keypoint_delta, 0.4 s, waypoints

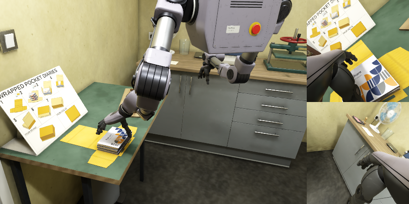R 370 572 1553, 0 100 0, -27 0 96, 96, tips 15 -12 123, 26 105 124, 5 106 125, -16 106 122, -40 102 103. L -156 612 919, 0 100 0, 95 0 -31, 96, tips 15 21 118, 27 -114 119, 5 -115 120, -17 -115 117, -41 -108 99. Base. Camera 1518, 1 44 90, 100 -3 0

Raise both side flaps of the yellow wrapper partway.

R500500500t500500500 L500472501500501499500501499t500500500i500501501m500500500r500500500l499498499 B500500500
